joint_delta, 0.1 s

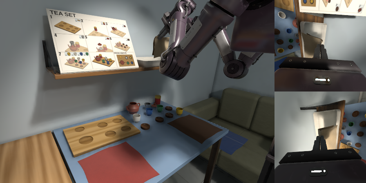R joints 19 -9 2 129 -38 -100 -59, 548 -169 541, 76 2 -65, -65 -1 -76, 2. L joints 33 4 -33 119 -26 -104 -32, 546 27 540, 76 2 -65, 65 0 76, 2. Torso joints 930. Base. Camera -109 695 502, 74 -59 -31, -61 -79 5

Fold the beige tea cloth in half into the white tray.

R559523505434502520513498 L546486512433500532492498 T499 B500500500
